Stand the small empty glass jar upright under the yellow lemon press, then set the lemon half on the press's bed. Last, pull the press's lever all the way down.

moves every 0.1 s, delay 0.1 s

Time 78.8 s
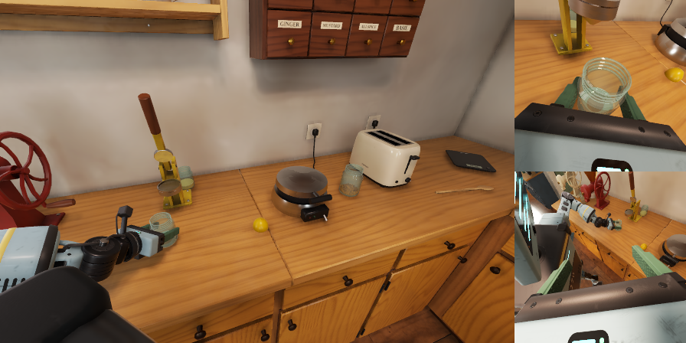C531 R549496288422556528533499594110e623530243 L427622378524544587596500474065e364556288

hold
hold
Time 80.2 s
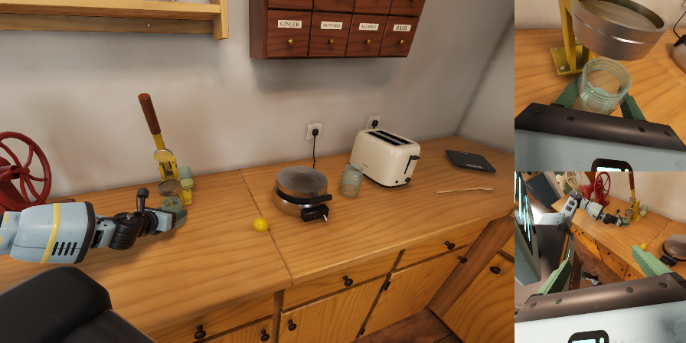C531 R549496288422556528533499594110e623530243 L428624402522544587597500475065e373558305

L500505503
hold
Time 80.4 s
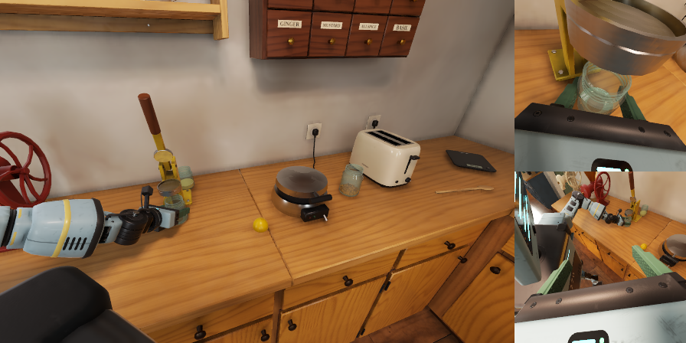C531 R549496288422556528533499594110e623530243 L429626405522544587597500475065e375558308

hold
hold
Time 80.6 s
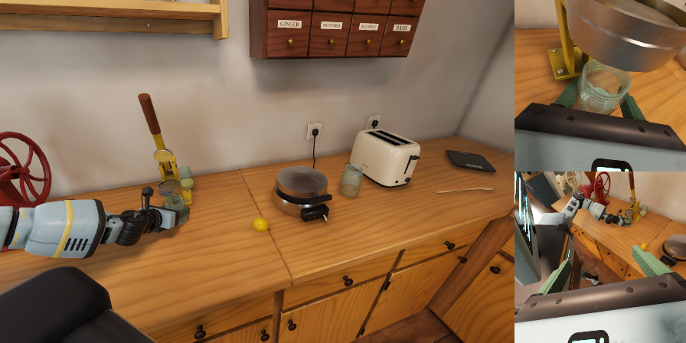C531 R549496288422556528533499594110e623530243 L428626405522544587597500475065e375559308

L500500500
L500500500500500500533
hold
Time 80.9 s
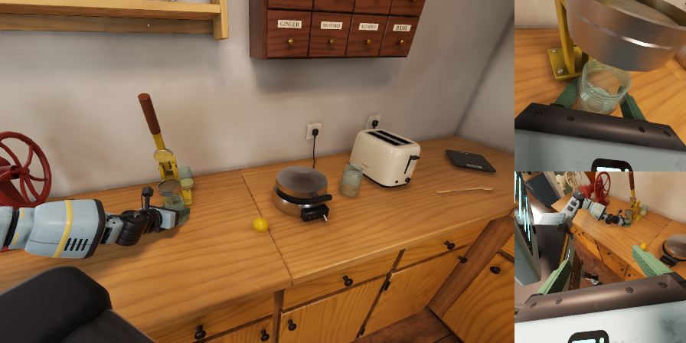C531 R549496288422556528533499594110e623530243 L428626405522544587597500475065e375559308

hold
hold
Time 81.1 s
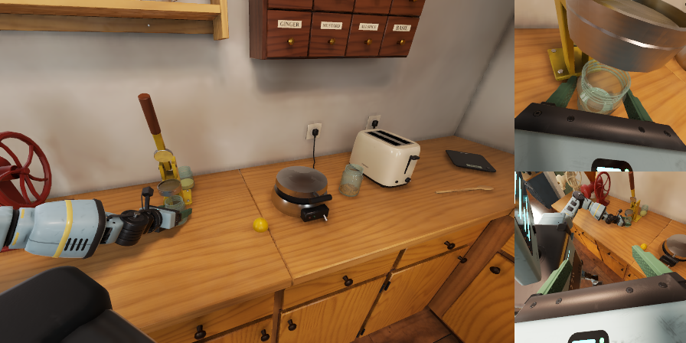C531 R549496288422556528533499594110e623530243 L428626405522544587597500475095e375559308

hold
hold
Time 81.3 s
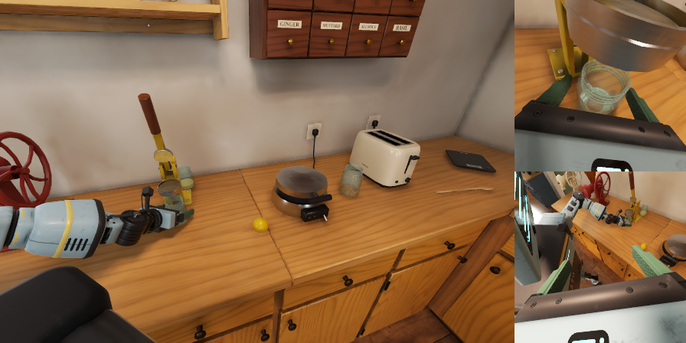C531 R549496288422556528533499594110e623530243 L428626405522544587597500475098e375559308

L499499495
L497496487
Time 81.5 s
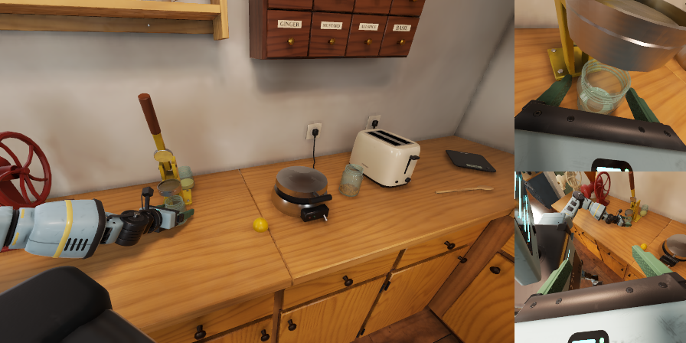C531 R549496288422556528533499594110e623530243 L428626405522544587597500475098e375559308

L494492477
L491489468
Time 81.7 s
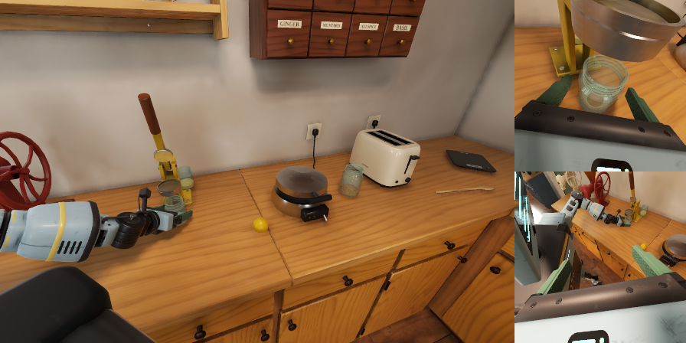C531 R549496288422556528533499595110e623530243 L427625399522544587597500475098e372558304

L491489466
L493491472
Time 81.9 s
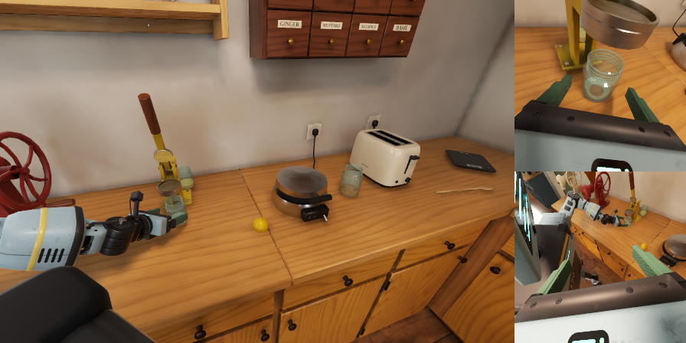C531 R549496288422556528533499595110e623530243 L425623393522544587597500475098e370557300

L496494483501500500500e491500483
L499498493e495503492
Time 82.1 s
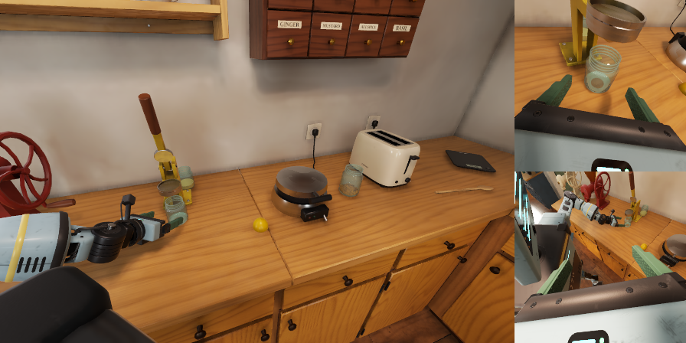C531 R549496288422556528533499595110e623530243 L424621388522544587597500475098e367556294

L501500499500500500500
L500499501
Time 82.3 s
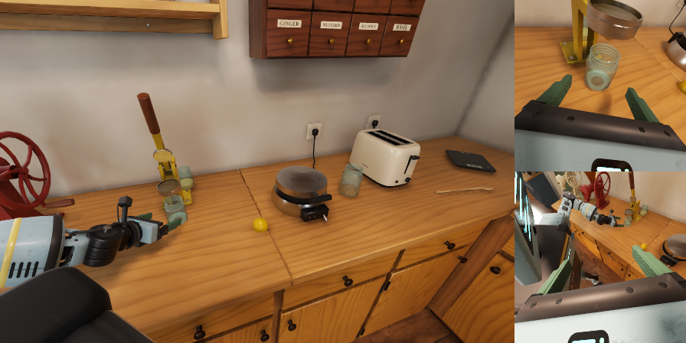C531 R549495288422556528533499594110e623530243 L424621386522543587597500476098e366556292

hold
L506499497499500500488
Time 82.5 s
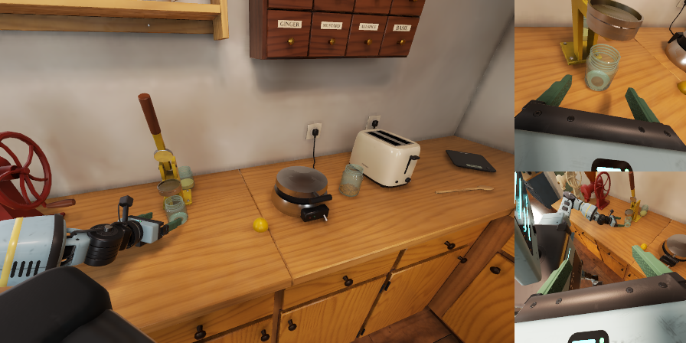C531 R549496288422556528533499595110e623530243 L424621387522544587597500476098e366556292

L517498492498500500500
L530497487497499501500
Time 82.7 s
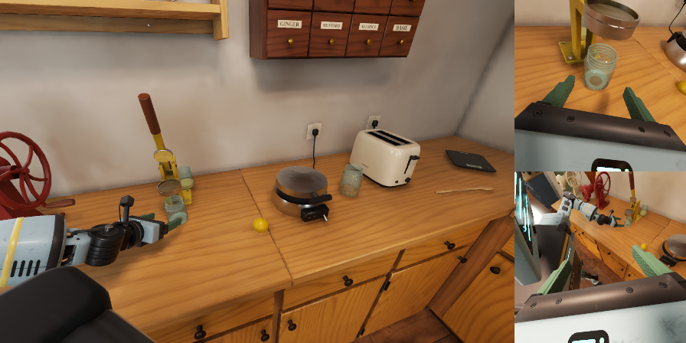C531 R549496288422556528533499594110e623530243 L427620385522545587597500476086e366556293

L541496485496499501500
L548496487495499501500
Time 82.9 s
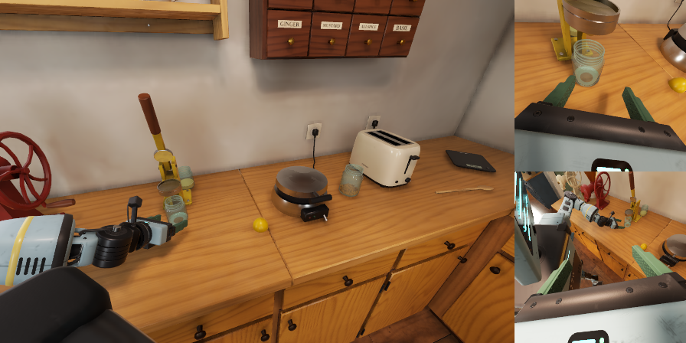C531 R549496288422556528533499594110e623530243 L434620383521547586597500476086e367556295

L551498491495498501500
L552499495495498501500
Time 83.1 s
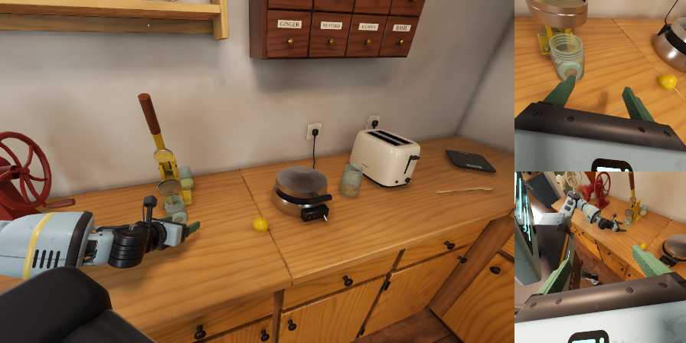C531 R549496288422556528533499594110e623530243 L445619380520550584597500477086e371557301

L552500499495499501500e539499546
L552500503495499502500e543496545
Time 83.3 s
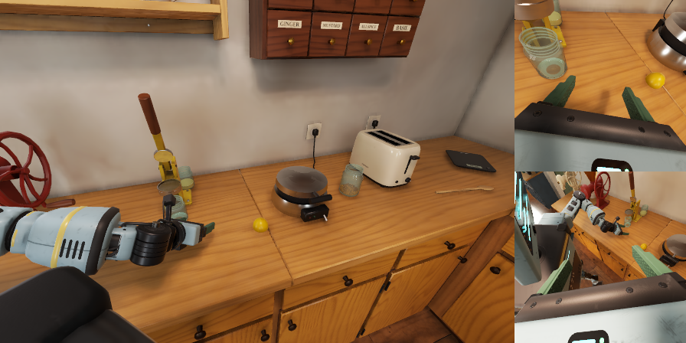C531 R549496288422556528533499594110e623530243 L459619379518555582598499479086e382558316

L553499506495499502500
L552502507494499501500
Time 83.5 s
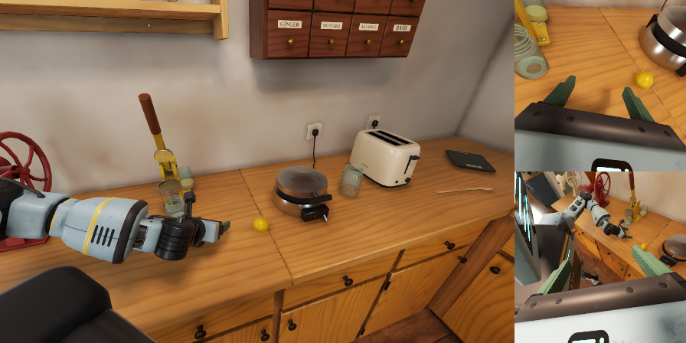C531 R549496288422556528533499594110e623530243 L469619380517557580598500479086e387557321

L551501509494498501500
L550501510495498501500
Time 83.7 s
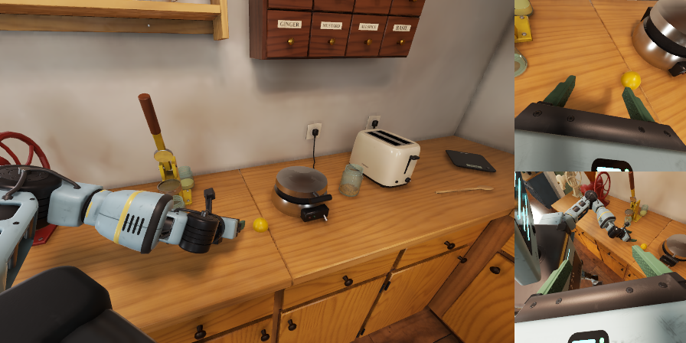C531 R549496288422556528533499594110e623530243 L483619383515562577598500481086e403557332

L549502510495499501500
L540502509496499501500
